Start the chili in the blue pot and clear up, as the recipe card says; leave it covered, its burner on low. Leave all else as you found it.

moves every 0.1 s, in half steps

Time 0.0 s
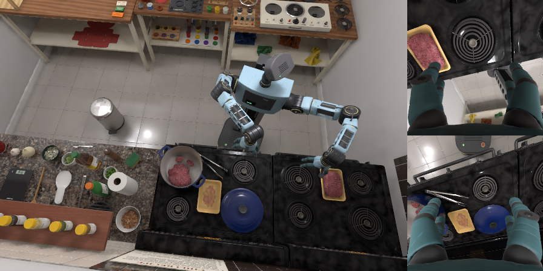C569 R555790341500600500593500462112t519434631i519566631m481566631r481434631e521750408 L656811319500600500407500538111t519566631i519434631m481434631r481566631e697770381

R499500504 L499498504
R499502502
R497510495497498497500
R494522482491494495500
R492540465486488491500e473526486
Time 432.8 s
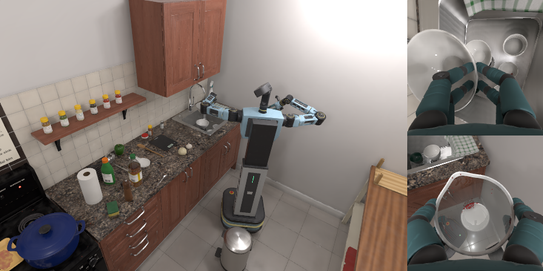C535 R684768772462575553582501558112t519433628i519567629m481560633r481438632e762745693 L530806824483590539583535456000t519506630i519492630m481491630r481510630e519752728

Ri501470505m501441496r502561497 L517494536
Ri501470505m501441496r502561497 L506496511504504503500
Ri501470505m501441496r502561497 L500496500
Ri501470505m501441496r502561497
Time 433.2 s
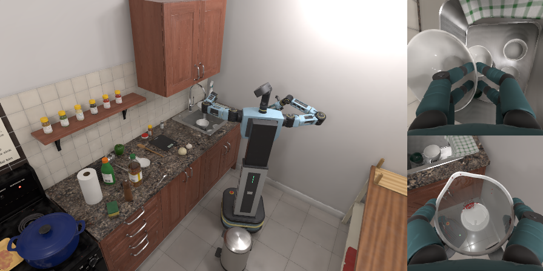C535 R684768772461575553582501558112t519433628i519567629m481560633r481438632e762745693 L532806829484590541580536453000t519506630i519492630m481491630r481510630e522753731

Ri501470505m501441496r502561497
Ri501470505m501441496r502561497
Ri501470505m501441496r502561497
Ri501470505m501441496r502561497 L503496496502500502500
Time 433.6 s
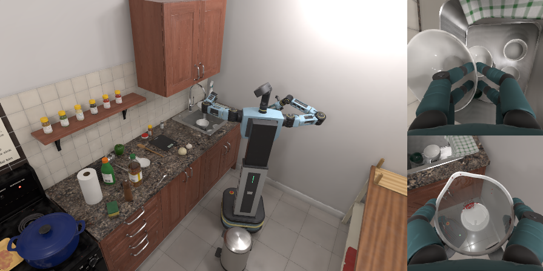C535 R685768772461575553582501558112t519433628i519567629m481560633r481438632e762745693 L532806829484590541580536453000t519506630i519492630m481491630r481510630e522753731

Ri501470505m501441496r502561497
Ri501470505m501441496r502561497
Ri501470505m501441496r502561497
Ri501470505m501441496r502561497
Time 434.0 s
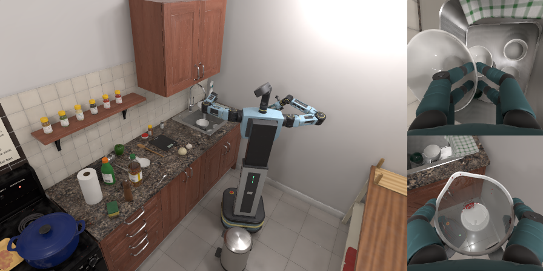C535 R684768772461575553582501558112t519433628i519567629m481560633r481438632e762745693 L532806829484590541580536453000t519506630i519492630m481491630r481510630e522753731

Ri501470505m501441496r502561497
Ri501470505m501441496r502561497
Ri501470505m501441496r502561497
Ri501470505m501441496r502561497 L501496496502500502500
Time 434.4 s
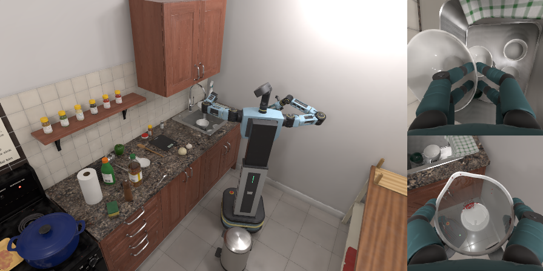C535 R684768772461575553582501558112t519433628i519567629m481560633r481438632e762745693 L532806829484590541580536453000t519506630i519492630m481491630r481510630e522753731

Ri501470505m501441496r502561497
Ri501470505m501441496r502561497
Ri501470505m501441496r502561497
Ri501470505m501441496r502561497
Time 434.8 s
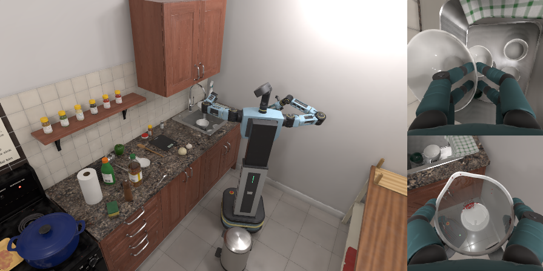C535 R684768772461575553582501558112t519433628i519567629m481560633r481438632e762745693 L532806829483590541580537453000t519506630i519492630m481491630r481510630e522753731

Ri501470505m501441496r502561497
Ri501470505m501441496r502561497
Ri501470505m501441496r502561497
Ri501470505m501441496r502561497
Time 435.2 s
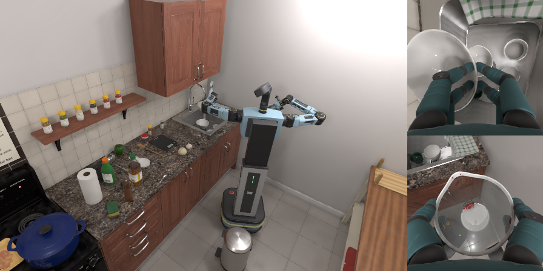C535 R684768772461575553582501558112t519433628i519567629m481560633r481438632e762745693 L532806829483590541580537453000t519506630i519492630m481491630r481510630e522753731

Ri501470505m501441496r502561497
Ri501470505m501441496r502561497
Ri501470505m501441496r502561497
Ri501470505m501441496r502561497 Lt499479487i500534475m500536473
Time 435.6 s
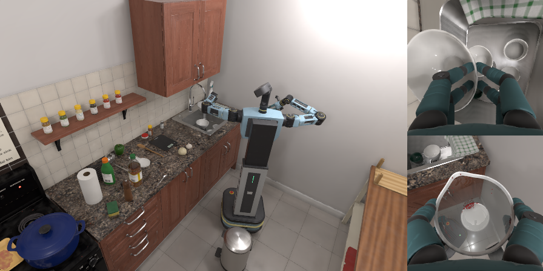C535 R684768772461575553582501558112t519433628i519567629m481560633r481438632e762745693 L532806829483590541580537453000t519506630i519492630m481491630r481510630e522753731

Ri501470505m501441496r502561497
Ri501470505m501441496r502561497 L500500498
Ri501470505m501441496r502561497 L502516500498498498500
Ri501470505m501441496r502561497 L503540505496494491500
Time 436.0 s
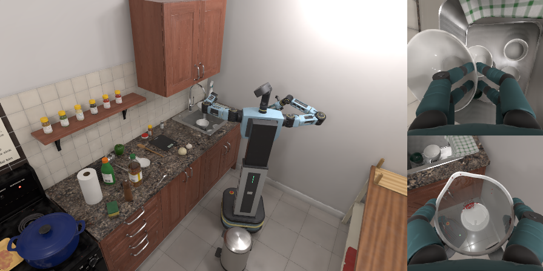C535 R685768772461575553582501558112t519433628i519567629m481560633r481438632e762745693 L532808829484590540581535453000t519506630i519492630m481491630r481510630e522753732

Ri501470505m501441496r502561497 L504570509493488484500
Ri501470505m501441496r502561497 L504592513492486480500
Ri501470505m501441496r502561497 L504604513490484480500
Ri501470505m501441496r502561497 L504606511490486480500
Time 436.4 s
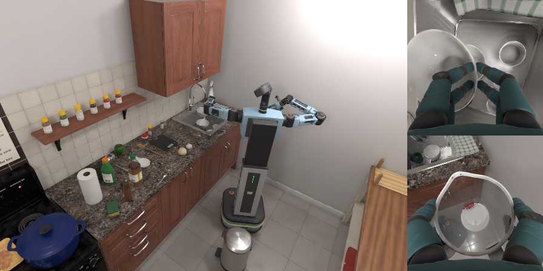C535 R684768772462575553582501558112t519433628i519567629m481560633r481438632e762745693 L532824831492594534588522458000t519506630i519492630m481491630r481510630e527758737

Ri501470505m501441496r502561497 L505604507491488484500
Ri501470505m501441496r502561497 L503600505494492489500
Ri501470505m501441496r502561497 L502596500
Ri501470505m501441496r502561497 L502588498
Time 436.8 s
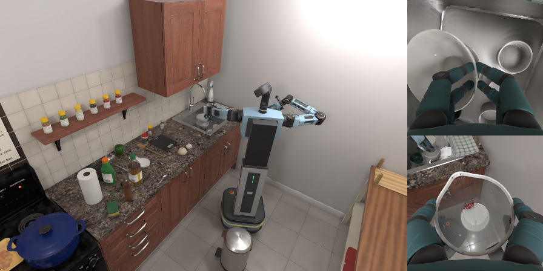C535 R685768772462575553582501558112t519433628i519567629m481560633r481438632e762745693 L533842833498596529591514462000t519506630i519492630m481491630r481510630e536766742

Ri501470505m501441496r502561497 L501572496502498502500
Rt498519505i501470505m501441496r502561497 L501552496
Ri501470505m501441496r502561497 L500532498
Ri501470505m501441496r502561497 L502518498502500500500t500487493i500523487m500524485r500477487
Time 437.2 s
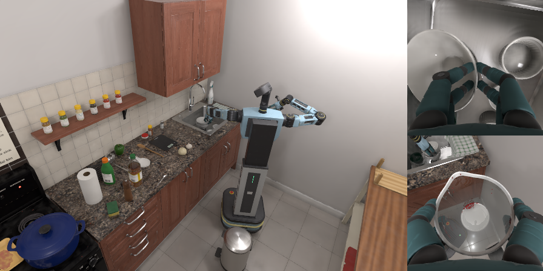C535 R685768772462575553582501558112t519433628i519567629m481560633r481438632e762745693 L533852833497596529592514462000t519506630i519492630m481491630r481510630e542771745

Ri501470505m501441496r502561497 Lt500498499i500504498m500504498r500496498
Ri501470505m501441496r502561497 Lt500502500i500498500m500498500r500502500
Ri501470505m501441496r502561497 Lt500504500i500496500m500496500r500503500
Ri501470505m501441496r502561497 Lt500508500i500493500m500494500r500506500
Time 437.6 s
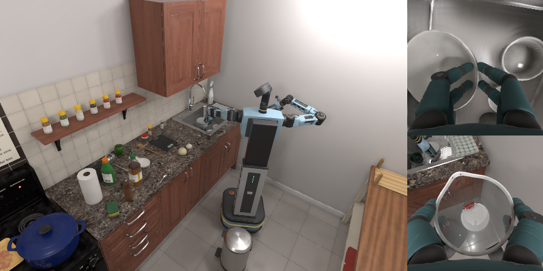C535 R685768772461575553582501558112t519433628i519567629m481560633r481438632e762745693 L533853833497595530592514462004t519510630i519489631m481487631r481513630e543772745

Ri501470505m501441496r502561497 Lt500508500i500493500r500506500
Ri501470505m501441496r502561497 Lr500502500
Ri501470505m501441496r502561497 Lr500500501
Ri501470505m501441496r502561497 Lt500501501
